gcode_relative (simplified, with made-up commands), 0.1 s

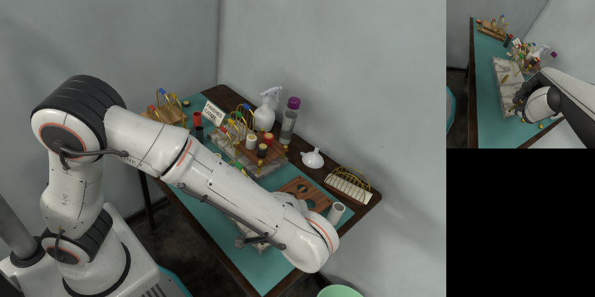R 438 -243 100, 6 8 -99, 68 73 11, 1, tips 21 53 176, 35 76 178, 9 76 178, -14 61 80, -31 59 72. Base. Camera 44 -465 808, 51 52 -69, 75 -66 5

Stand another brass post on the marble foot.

G91 G1 X-1.0 Y0.6 Z-1.1 A0.0 B0.0 C0.0 S0.0
